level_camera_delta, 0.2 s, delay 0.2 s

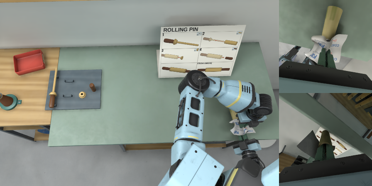R 514 1056 226, -8 17 98, -67 72 -18, 7. L 515 1025 236, 3 98 -19, 100 -1 7, 3. Base. Camera 1097, 0 93 37, 100 0 0

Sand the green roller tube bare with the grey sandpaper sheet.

R501499502498501505515 L494521588499500501503 B500500500
